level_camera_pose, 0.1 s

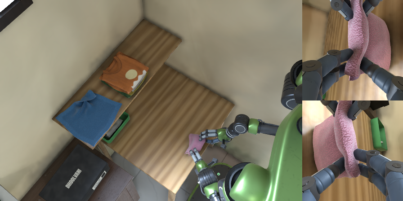R 212 1587 542, -91 41 -1, -40 -87 28, 6, tips 0 -13 146, 12 9 148, -12 11 147. L 163 1587 469, -30 42 86, 40 87 -29, 6, tips 0 15 146, 12 -7 148, -12 -8 148. Base. Camera 2493, -4 90 44, 100 4 0
R553897386409541499460413528006t500500500i500500500m500500500 L541897367470542586540587471006t500500500i500500500m500500500 B500500500

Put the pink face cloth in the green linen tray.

R549893388409541500461412527000t500517493i500487494m500489496 L536893370470540586539588473000t500483493i500513495m500513494
